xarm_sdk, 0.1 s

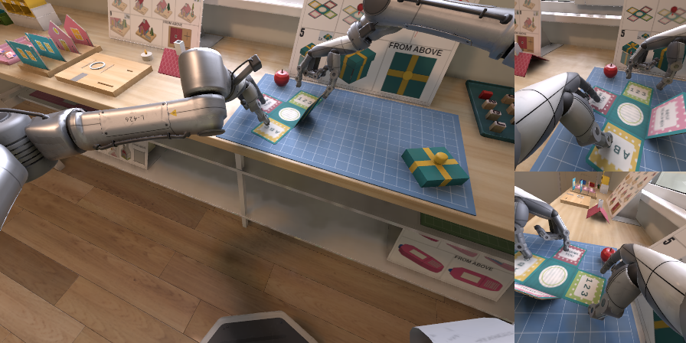R 714 -217 34, -24 25 -94, 73 68 -1, 45, tips 12 8 133, 16 93 134, 7 47 80, -11 43 72. L 644 -75 23, 1 -57 -82, -100 -5 2, 46, tips 12 -8 133, 16 -94 134, 7 -47 80, -11 -43 71. Base. Head -5 51. Camera 132 -8 397, 63 -6 -78, -9 -100 0
right.set_servo_cartesian([713.7, -216.8, 33.7, -179.6, -20.1, 132.7])
right.set_gripper_position(372)
right.move_thumb(11.8, 8.4, 133.0)
right.move_index(16.4, 93.2, 134.3)
right.move_middle(6.6, 46.8, 80.3)
right.move_ring(-10.7, 43.5, 71.5)
left.set_servo_cartesian([643.6, -74.6, 22.9, 178.6, -35.1, -86.6])
left.set_gripper_position(378)
left.move_thumb(11.7, -8.0, 133.1)
left.move_index(16.4, -93.6, 134.4)
left.move_middle(6.6, -47.1, 80.2)
left.move_ring(-11.0, -43.3, 71.3)
base.move(0.0, 0.0, 0.0)
head.move(-5.3, 50.5)

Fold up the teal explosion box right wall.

right.set_servo_cartesian([713.9, -216.8, 18.3, -179.2, -19.8, 133.1])
right.set_gripper_position(373)
right.move_thumb(11.6, 8.3, 133.0)
right.move_middle(6.6, 46.8, 80.4)
right.move_ring(-10.7, 43.5, 71.6)
left.set_servo_cartesian([643.9, -74.6, 22.7, 178.6, -35.1, -86.6])
left.move_thumb(11.8, -7.7, 133.2)
left.move_index(16.3, -92.8, 134.4)
left.move_middle(6.6, -46.7, 80.5)
left.move_ring(-11.0, -43.3, 70.6)
